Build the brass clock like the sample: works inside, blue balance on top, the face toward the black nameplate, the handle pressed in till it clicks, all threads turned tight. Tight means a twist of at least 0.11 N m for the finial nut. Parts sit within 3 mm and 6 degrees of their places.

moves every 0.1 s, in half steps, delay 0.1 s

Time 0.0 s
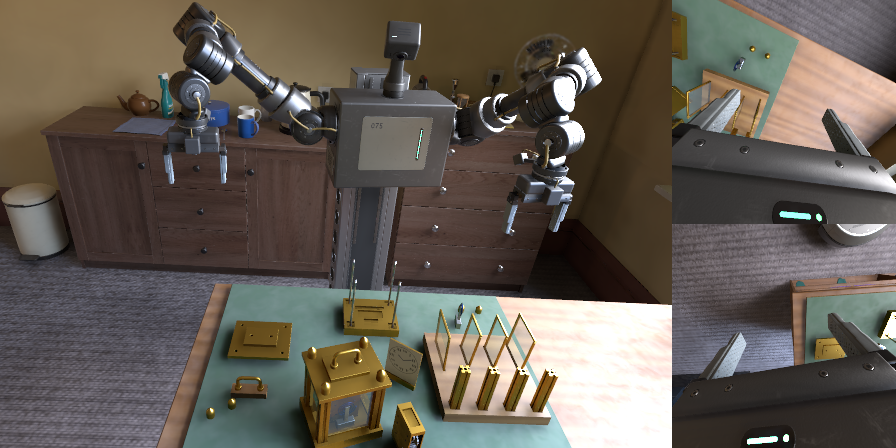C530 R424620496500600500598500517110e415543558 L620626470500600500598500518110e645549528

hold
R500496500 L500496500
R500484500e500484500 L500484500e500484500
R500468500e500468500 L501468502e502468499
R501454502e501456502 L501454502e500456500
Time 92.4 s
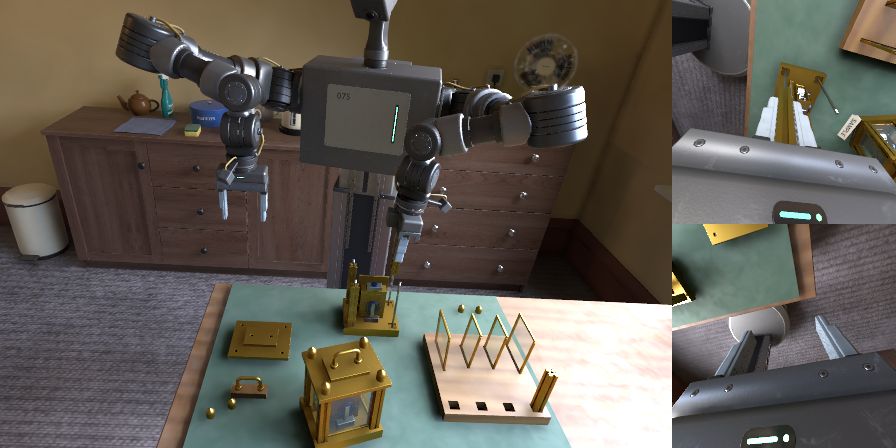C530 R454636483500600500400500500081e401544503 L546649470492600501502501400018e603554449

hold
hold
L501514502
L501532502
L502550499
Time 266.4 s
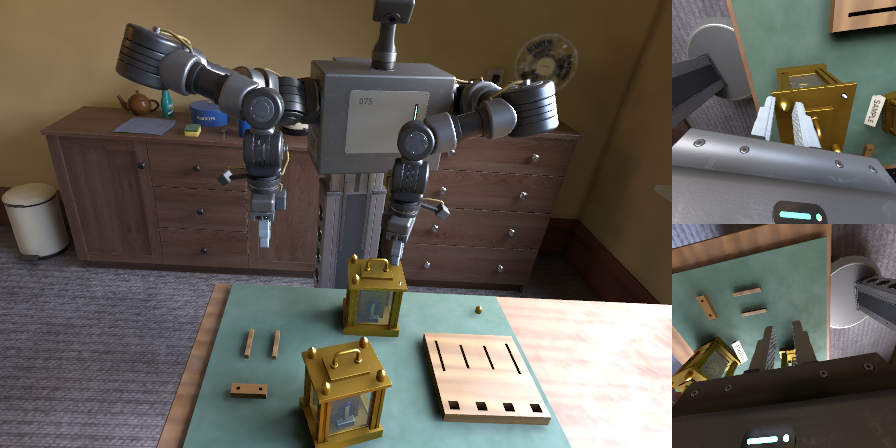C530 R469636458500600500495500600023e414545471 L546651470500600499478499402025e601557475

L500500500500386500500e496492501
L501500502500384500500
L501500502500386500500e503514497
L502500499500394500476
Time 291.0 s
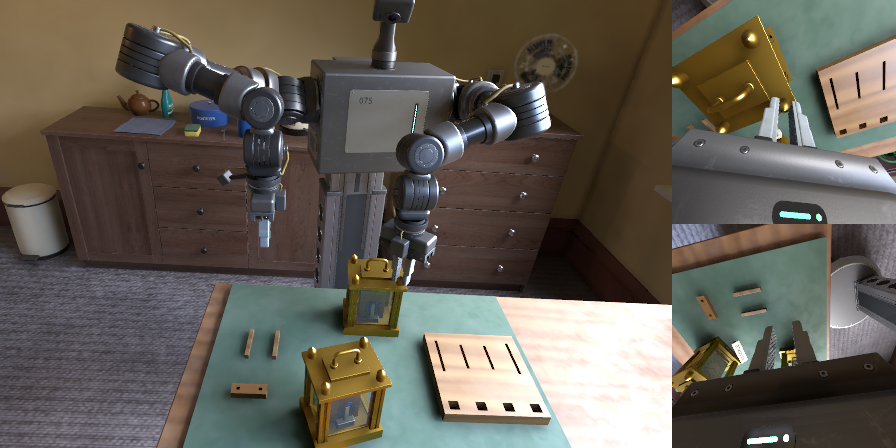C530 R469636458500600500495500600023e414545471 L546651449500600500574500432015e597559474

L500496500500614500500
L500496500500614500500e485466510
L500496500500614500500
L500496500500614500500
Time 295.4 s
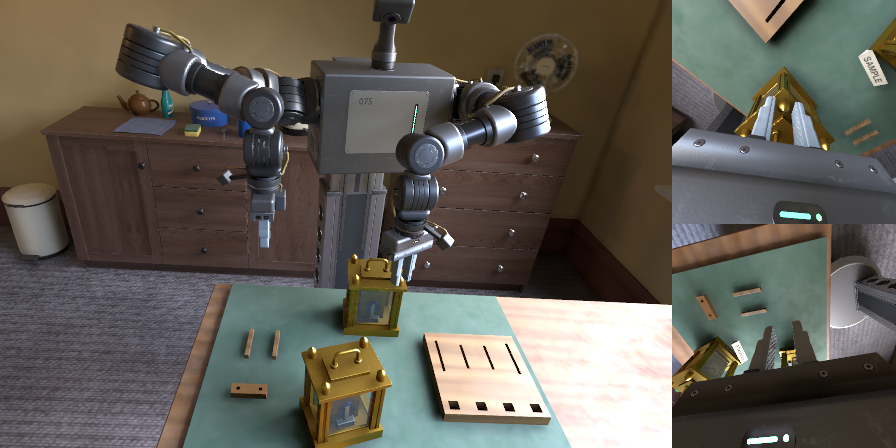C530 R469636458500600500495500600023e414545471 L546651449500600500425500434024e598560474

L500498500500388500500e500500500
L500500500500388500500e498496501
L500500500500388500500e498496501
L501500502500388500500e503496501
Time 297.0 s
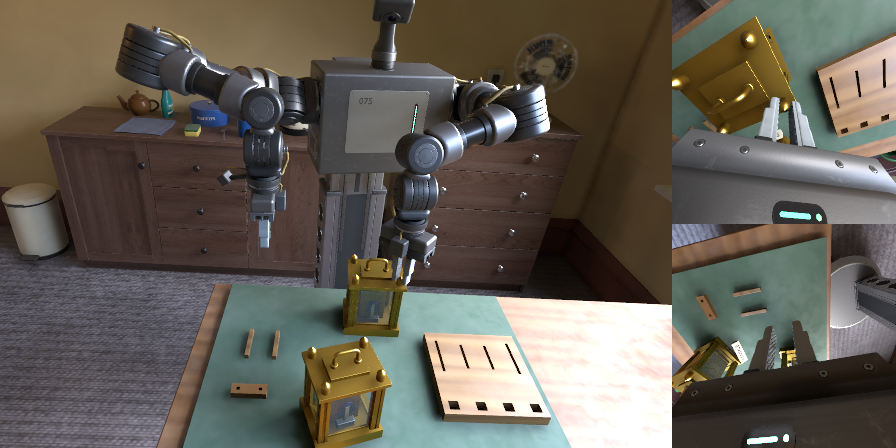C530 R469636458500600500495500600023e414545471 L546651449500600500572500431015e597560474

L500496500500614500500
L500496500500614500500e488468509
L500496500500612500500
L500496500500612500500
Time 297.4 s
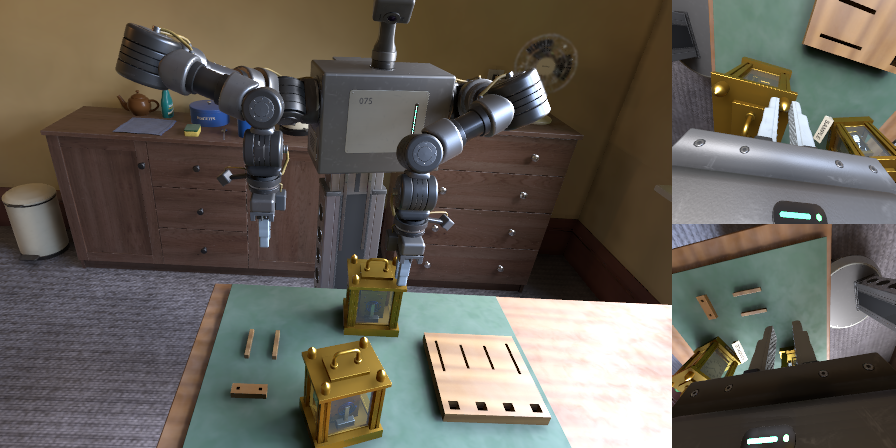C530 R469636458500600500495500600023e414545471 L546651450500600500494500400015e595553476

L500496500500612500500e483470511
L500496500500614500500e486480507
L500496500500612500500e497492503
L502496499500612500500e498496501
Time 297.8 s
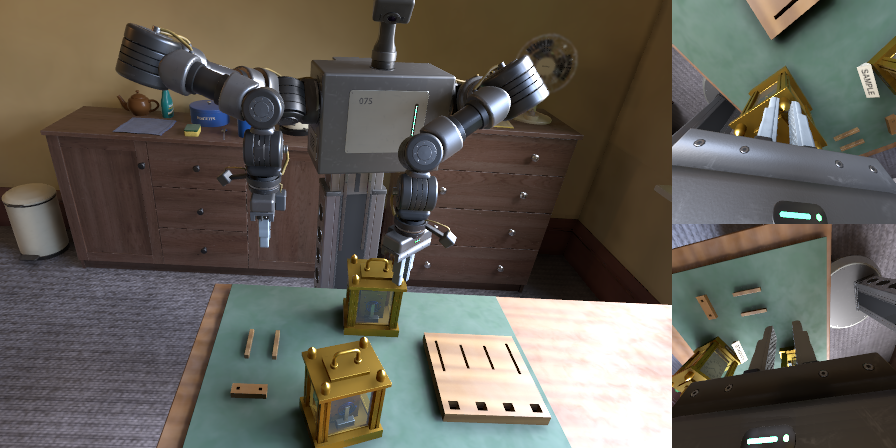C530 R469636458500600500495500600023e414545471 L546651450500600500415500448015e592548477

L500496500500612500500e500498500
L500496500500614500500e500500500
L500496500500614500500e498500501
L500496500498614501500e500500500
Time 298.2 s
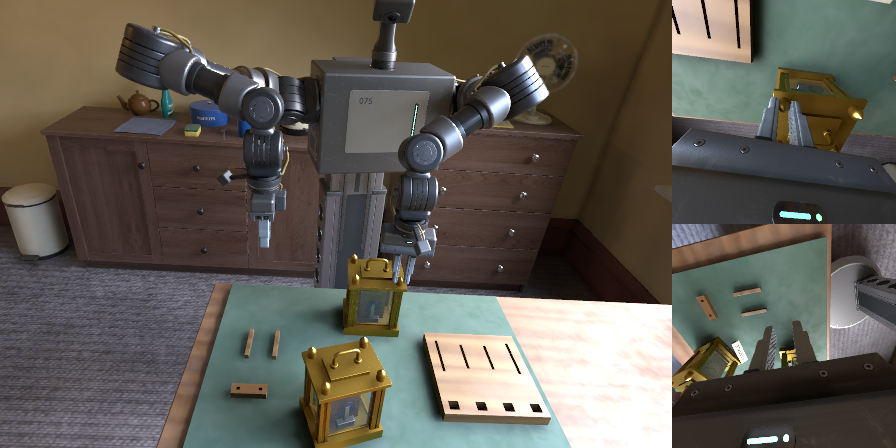C530 R469636458500600500495500600023e414545471 L546651450500600501405500530015e592548477

L500496500498612501500e501496502
L500496500500614500500e498498501
L500496500500614500500e502502499
L500496500500614500500
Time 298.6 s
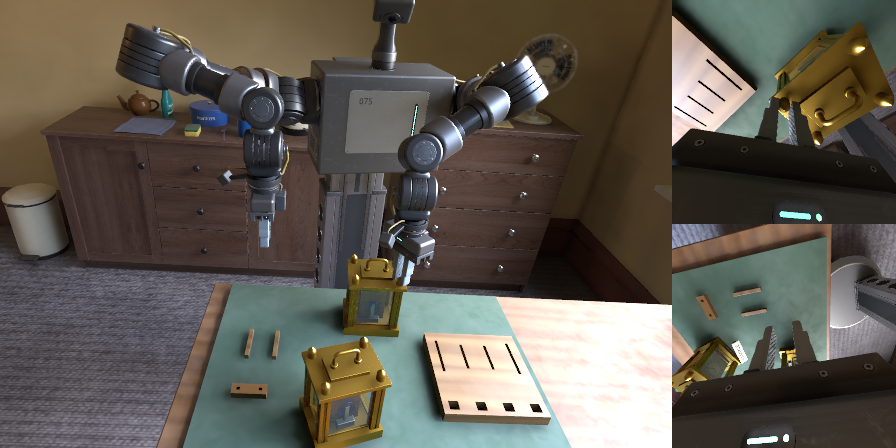C530 R469636458500600500495500600023e414545471 L546651450500600500451500587015e592548477

L500496500500614500500e503496501
L500496500500614500500e507504497
L500496500500614500500
L500496500501612502500e501496502
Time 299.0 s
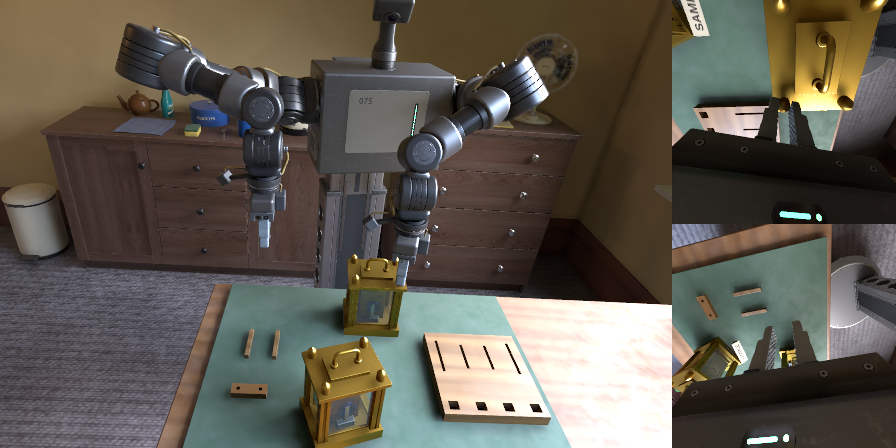C530 R469636458500600500495500600023e414545471 L546651450500600500534500594015e592549477

L500496500500614500500
L500496500500604500500
L500496500500564500500
L500496500500522500500
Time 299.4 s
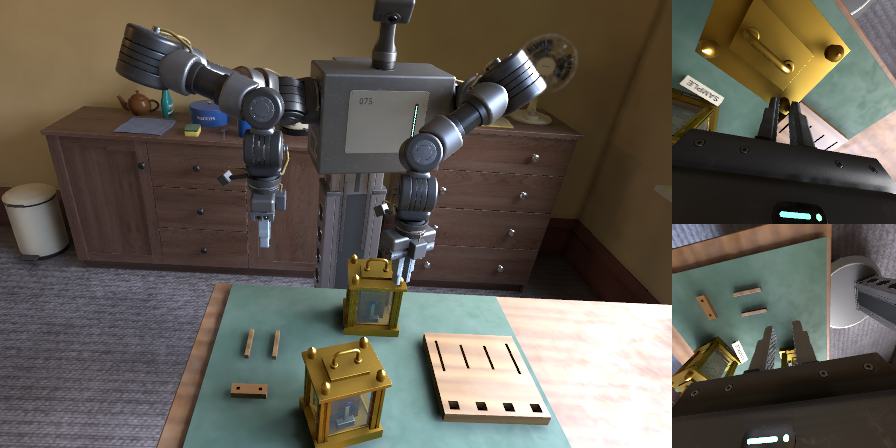C530 R469636458500600500495500600023e414545471 L546651449500600500592500540015e590546478

hold
hold
L500496500500452500510
L500498500500404500509
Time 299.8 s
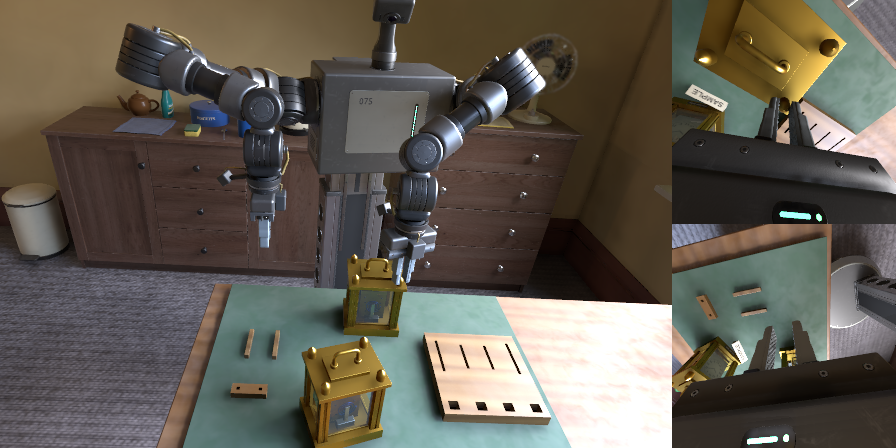C530 R469636458500600500495500600023e414545471 L546651449500600500586500551015e591547478

L500498500500388500500
L501502502500386500500
L501502502500386500500
L501500502500386500500
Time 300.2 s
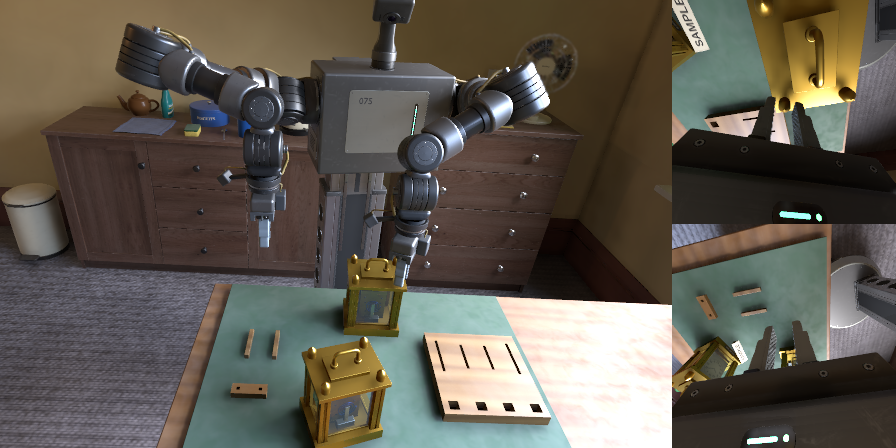C530 R469636458500600500495500600023e414545471 L546651449500600500528500596024e594551476

L499500503500388500500
L500500500500386500500
L500500500500386500500
L500500500500388500500e503514497
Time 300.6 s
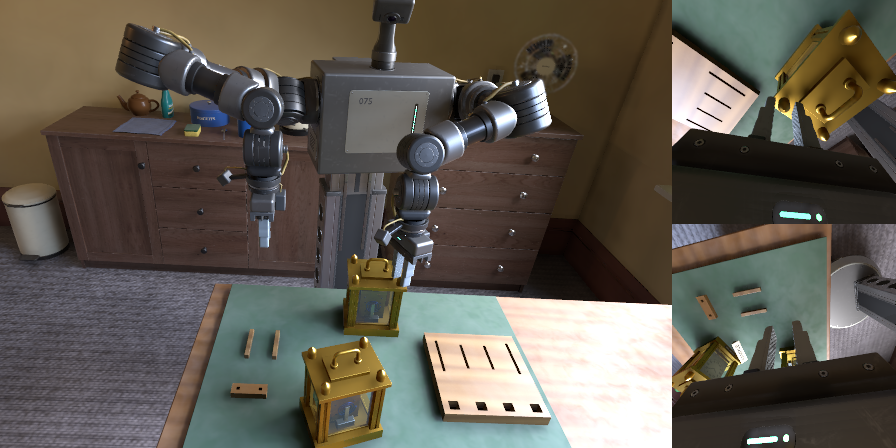C530 R469636458500600500495500600023e414545471 L546651449500600500445500584024e597558474

L500500500500386500500e499508498
L500500500500388500500e497504499
L501500502500386500500e500500500
L501500502500386500500e498496501
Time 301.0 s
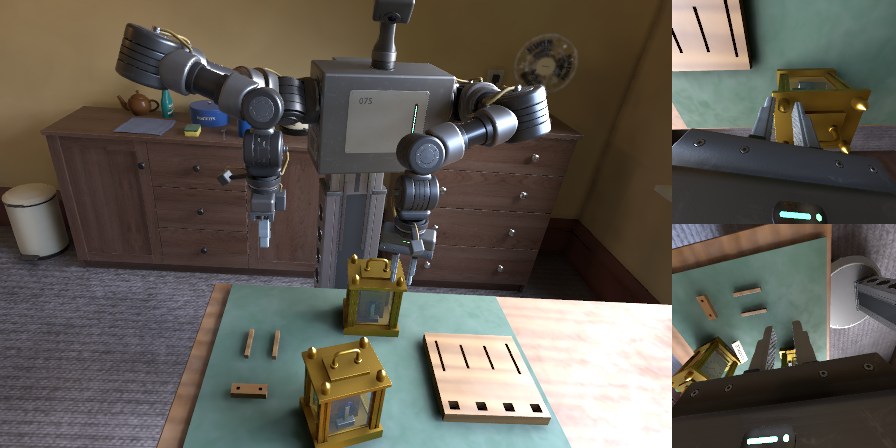C530 R469636458500600500495500600023e414545471 L546651449500600500401500513024e598560474

L500500500500388500500
L500500500500388500500e500500500
L500500500500386500500e498496501
L501498502500388500500e498496501
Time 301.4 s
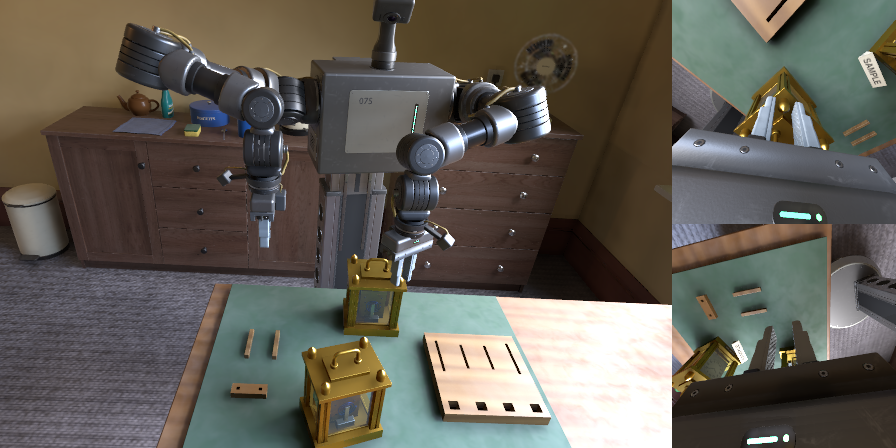C530 R469636458500600500495500600023e414545471 L546651449500600500426500433024e598560474

L499500503500386500500e498498501
L500500500500386500500e498498501
L500500500500388500500e500500500
L500498500500386500500e502502499
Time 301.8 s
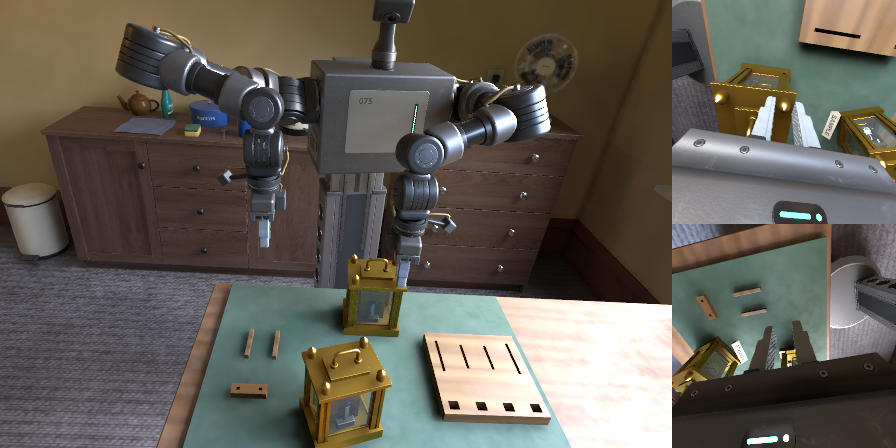C530 R469636458500600500495500600023e414545471 L546651449500600500502500400024e598560474

L500500500501386502500e500498500
L500500500501388502500e502504499
L501500502500386500500e506512498
L501500502500394500476e500502500
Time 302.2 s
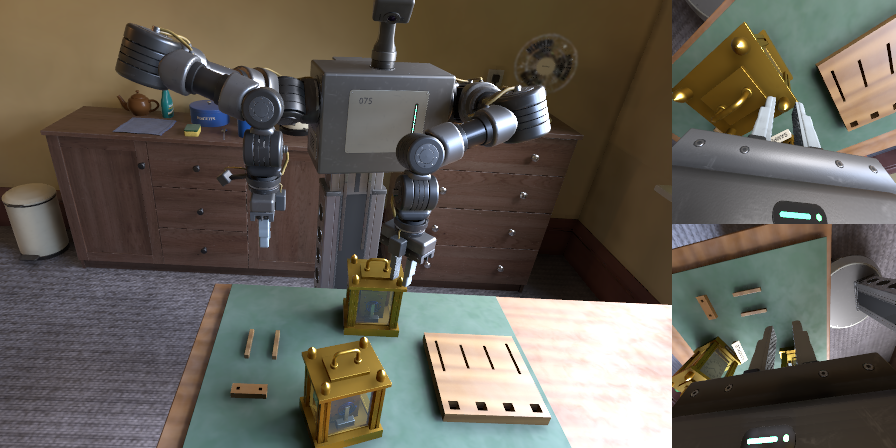C530 R469636458500600500495500600023e414545471 L546651450500600500578500437024e598560474

L502500499500434500500
L500498500500476500500
hold
hold
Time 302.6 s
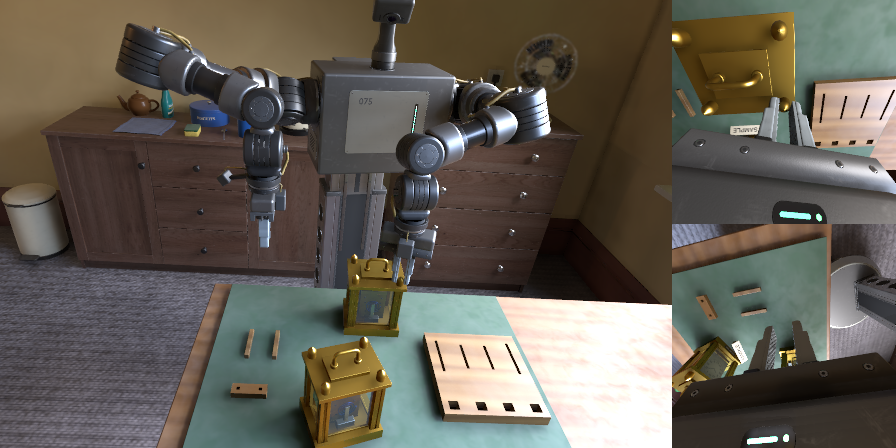C530 R469636458500600500495500600023e414545471 L546651449500600500596500473015e598561474

hold
L500500500500508500500
L500498500500548500500
L500496500500592500500e491472505
L500496500500610500500
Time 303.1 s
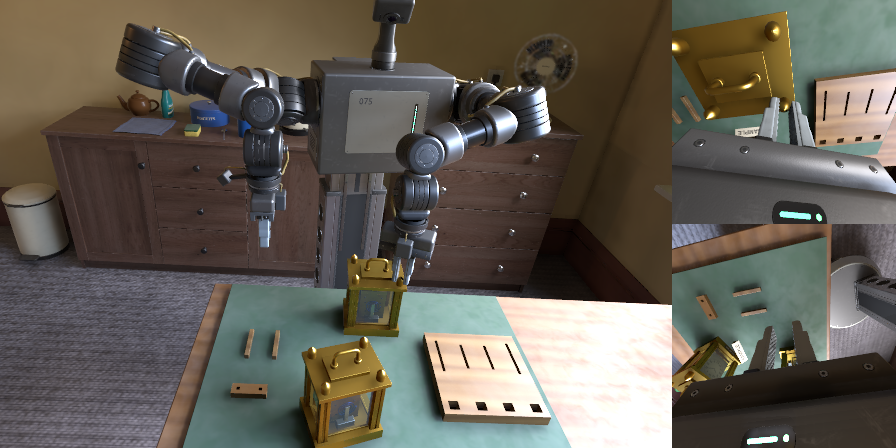C530 R469636458500600500495500600023e414545471 L546651449500600500586500449015e597558474

L500496500500612500500
L500496500500614500500e486468509
L500496500500612500500
L500496500500614500500
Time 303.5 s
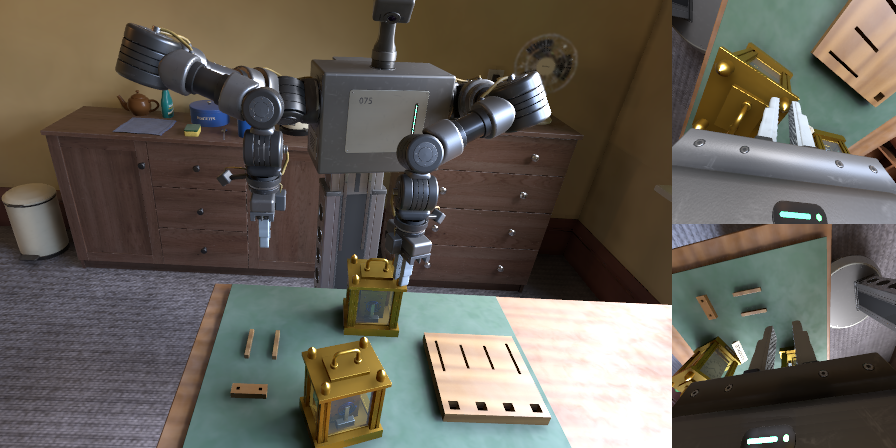C530 R469636458500600500495500600023e414545471 L546651450500600500519500402015e595552476

L500496500500614500500
L500496500500612500500
L500496500500614500500e493486505
L500496500500614500500e498498501
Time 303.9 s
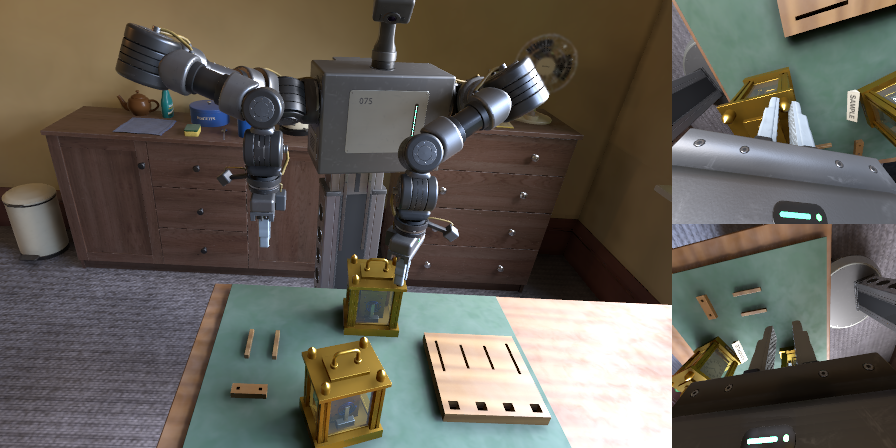C530 R469636458500600500495500600023e414545471 L546651450500600500446500416015e592549477

L500496500500614500500e502502499
L500496500498614501500
L500496500498614501500e501496502
L500496500500612500500e506504498
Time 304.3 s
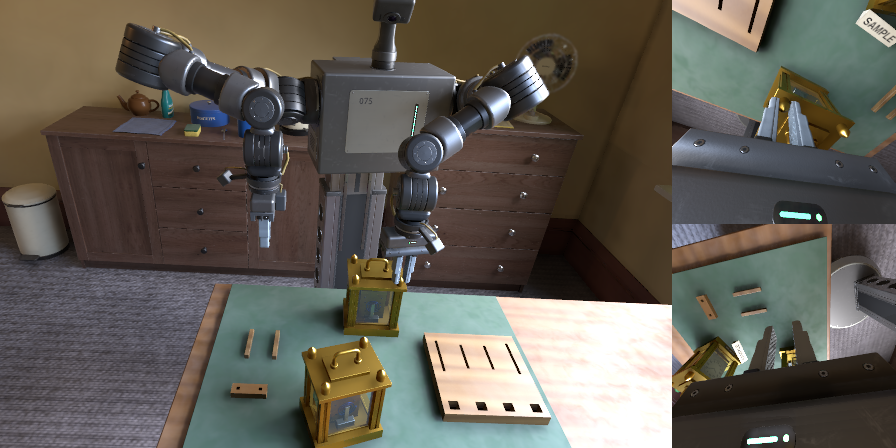C530 R469636458500600500495500600023e414545471 L546651450500600500401500487015e592548477

L500496500500614500500
L500496500500614500500e501496502
L500496500498614501500e506502500
L500496500498614501500e503498501
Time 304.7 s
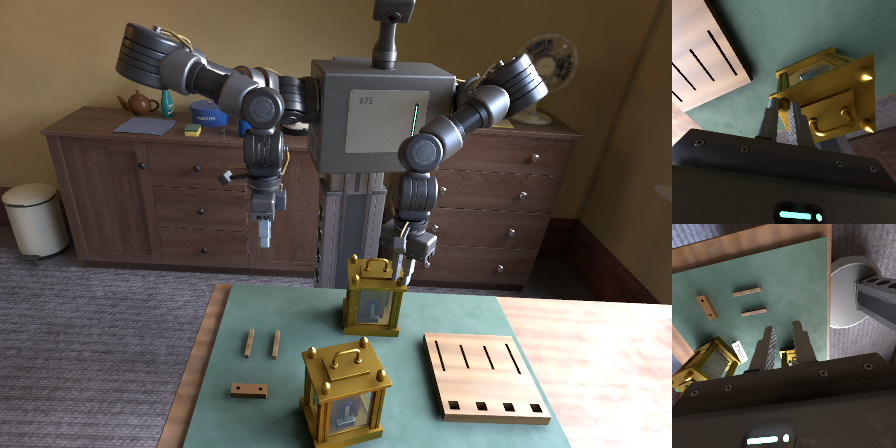C530 R469636458500600500495500600023e414545471 L546651450500600500425500566015e592548477

L500496500500614500500e500498500
L500496500500614500500e502500499
L500496500500614500500e501496502
L502496499500614500500e501496502
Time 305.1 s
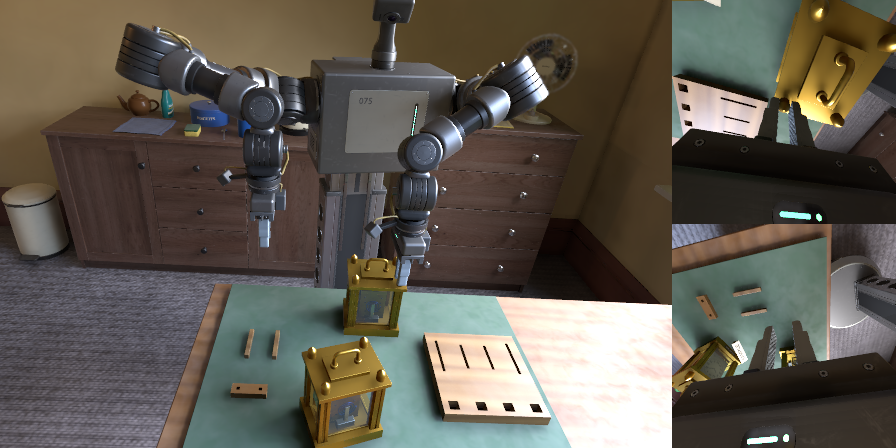C530 R469636458500600500495500600023e414545471 L546651450500600500512500599015e592548477

L502496499500618500500
L502498499500616500500
L500498500500608500500
L499498503500568500500
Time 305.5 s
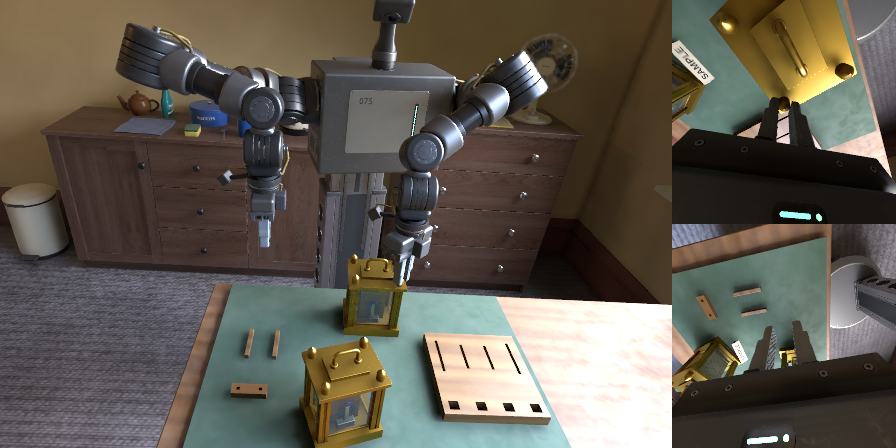C530 R469636458500600500495500600023e414545471 L546651449500600500577500564015e591546478

hold
hold
hold
L500498500500502500510
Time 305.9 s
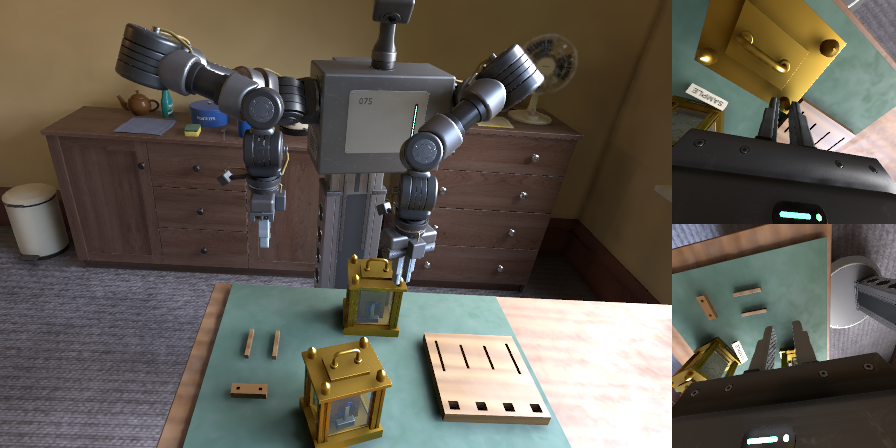C530 R469636458500600500495500600023e414545471 L546651449500600500592500539015e589544479

L500498500500502500508
hold
hold
L501500502
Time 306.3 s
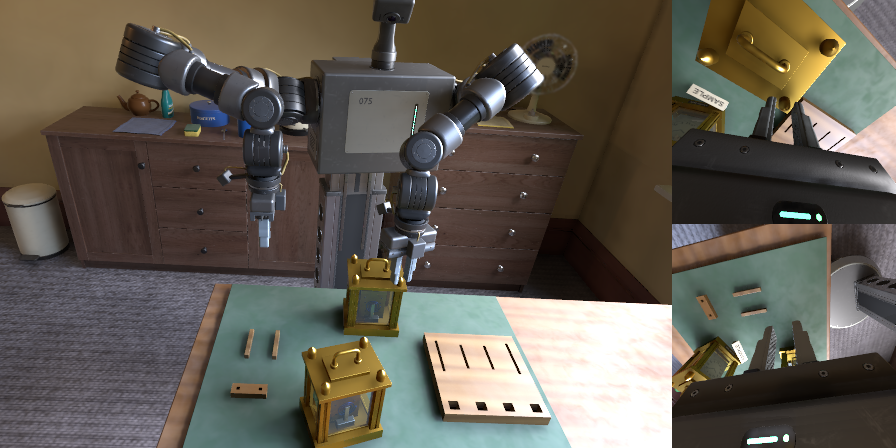C530 R469636458500600500495500600023e414545471 L546651449500600500593500538023e589544479

hold
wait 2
L500500500500450500500
L500502500500402500500
L502504499500386500500
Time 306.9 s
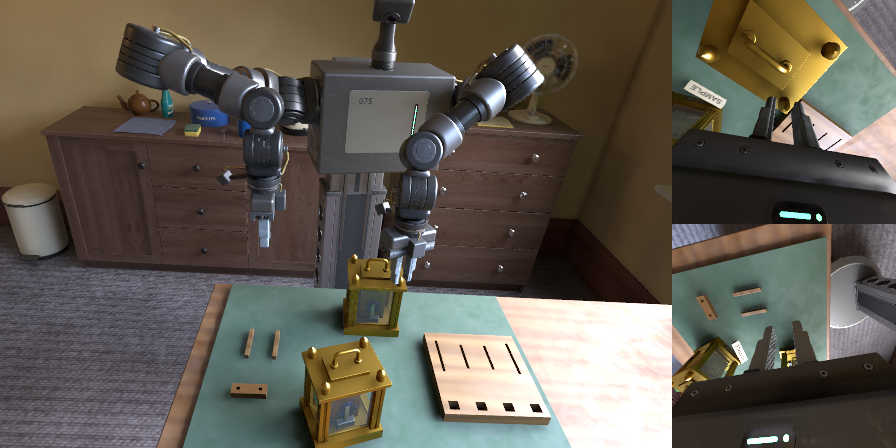C530 R469636458500600500495500600023e414545471 L546651450500600500586500551023e590545479

L502502499500388500500
L500500500500386500500
L500498500500384500500
L500500500500386500500
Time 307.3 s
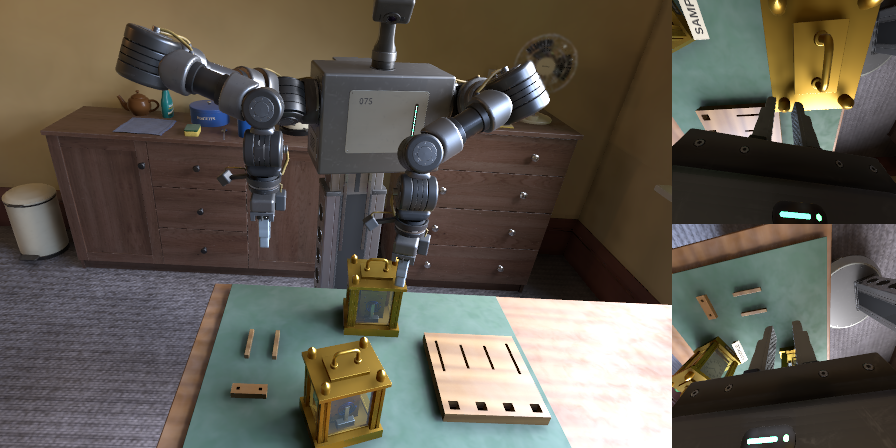C530 R469636458500600500495500600023e414545471 L546651449500600500517500599023e594551476

L501500502500386500500
L500500500500386500500
L500500500500386500500
L501500502500386500500e503512497
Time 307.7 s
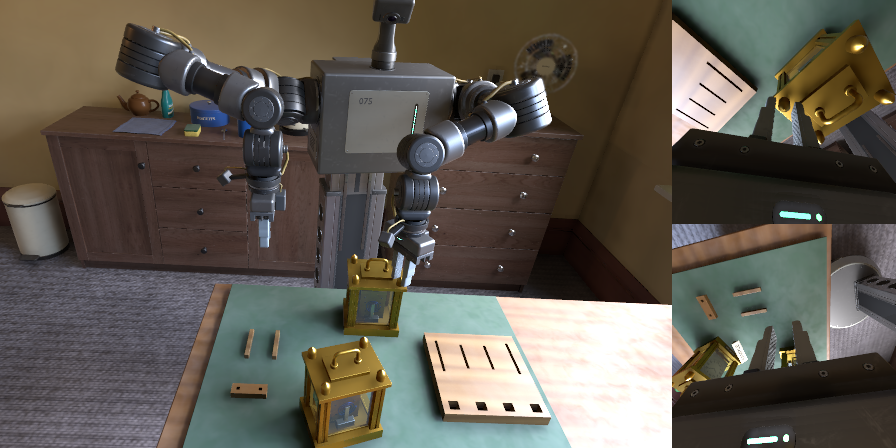C530 R469636458500600500495500600023e414545471 L546651449500600500435500576023e597558474

L500500500499394498478
L498500501500432500500
L498500501500478500500
hold
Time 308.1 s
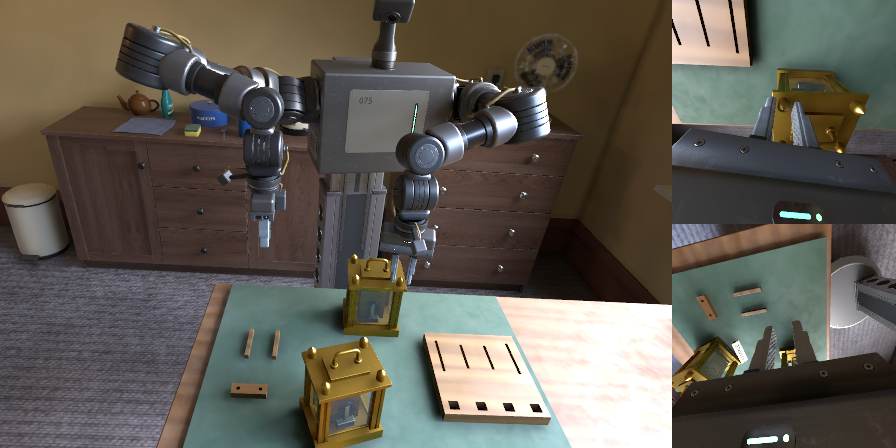C530 R469636458500600500495500600023e414545471 L546651450500600500401500514022e598561474

L500498500
hold
L500498500500508500500e494490502
L500498500500548500500
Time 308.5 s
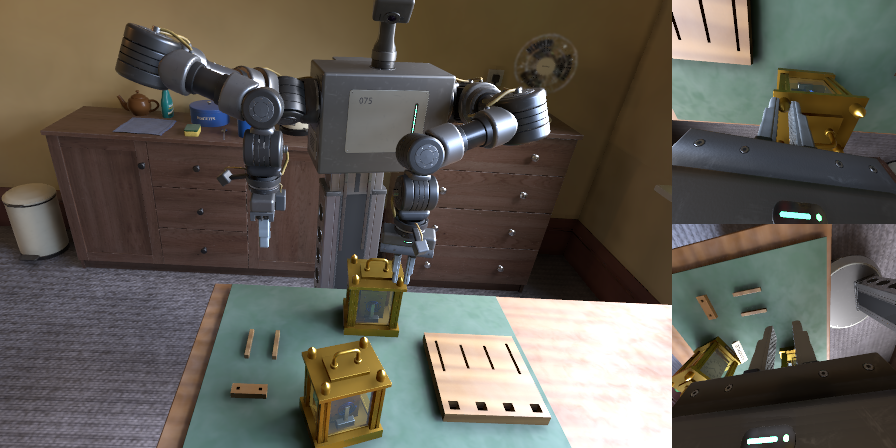C530 R469636458500600500495500600023e414545471 L546651450500600500401500515015e598561474

L500496500500594500500
L500496500500614500500
L501496502500616500500
L501496502500616500500
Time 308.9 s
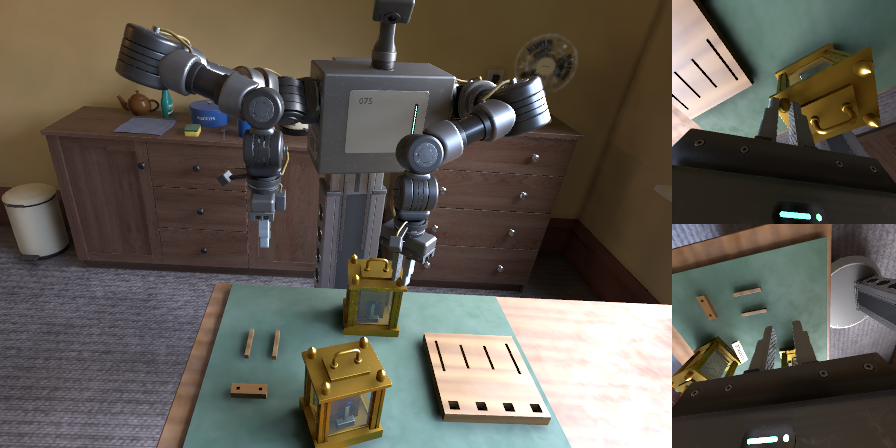C530 R469636458500600500495500600023e414545471 L546651449500600500431500573015e596557475

L503496501500616500500
L500496500500616500500e485464512
L500498500500616500500
L500498500500616500500e494482507
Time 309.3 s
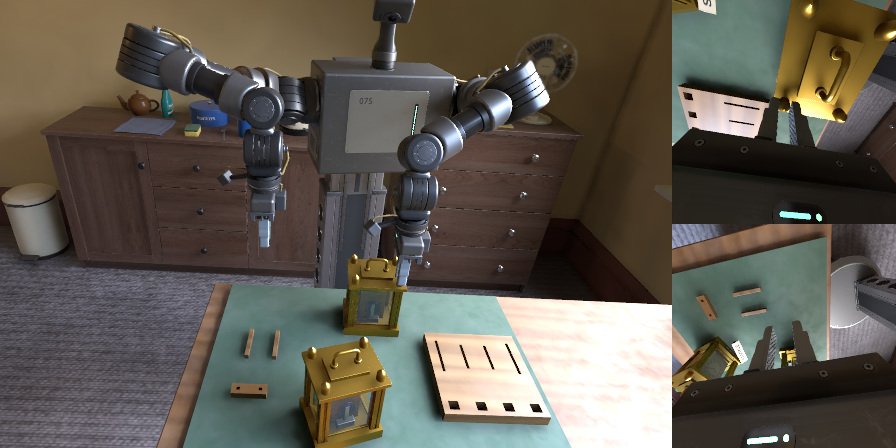C530 R469636458500600500495500600023e414545471 L546651450500600500511500599015e593550477

L500498500500616500500
L502498499500616500500
L500498500500610500500
L500498500500568500500
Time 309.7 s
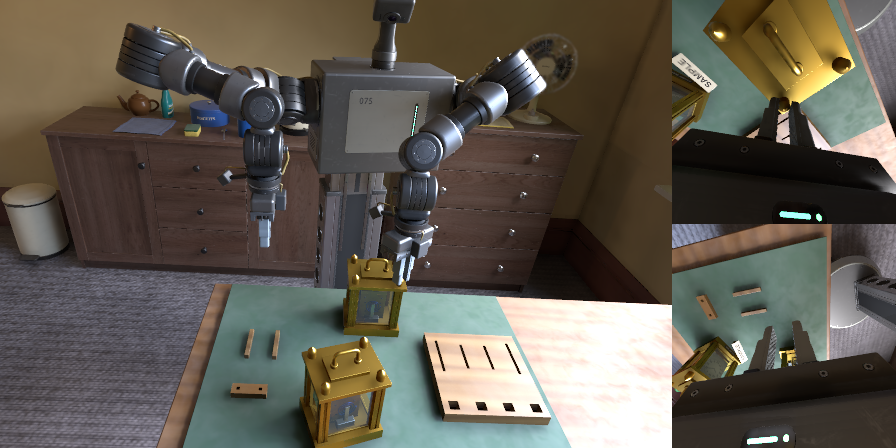C530 R469636458500600500495500600023e414545471 L546651449500600500583500556015e590546478

L500498500500524500500
hold
hold
L500498500500502500510
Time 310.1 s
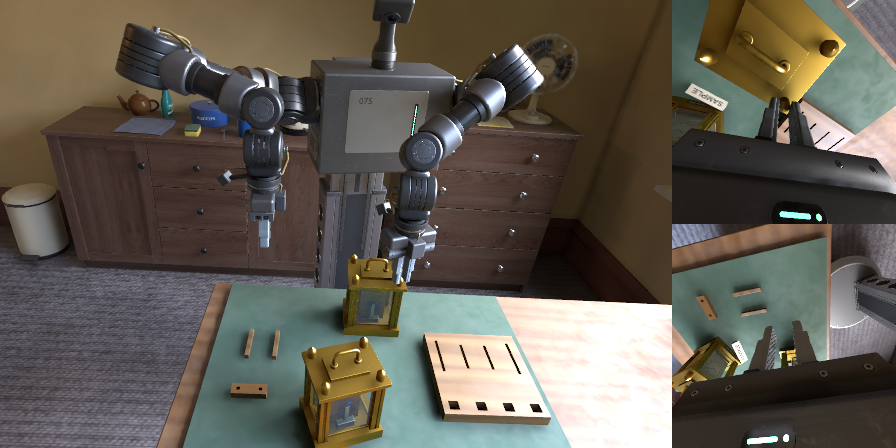C530 R469636458500600500495500600023e414545471 L546651450500600500592500539015e589544479

L500498500500502500508
hold
hold
hold
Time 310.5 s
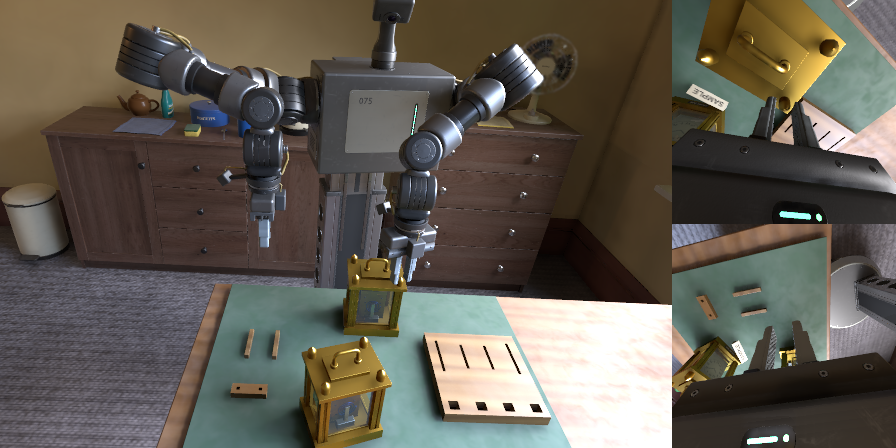C530 R469636458500600500495500600023e414545471 L546651449500600500593500538023e589544479

hold
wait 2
L503478501500498500500
L508458505500496500537
L532448522500486500500
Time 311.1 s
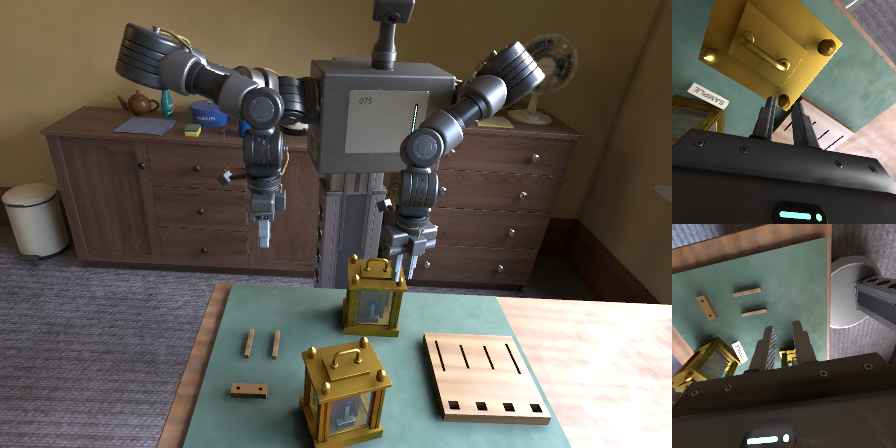C530 R469636458500600500495500600023e414545471 L546648450500600500592500539023e589543480

L558450540500474500500
L578460554500466500500
L589474561500462500500
L590482564500462500500
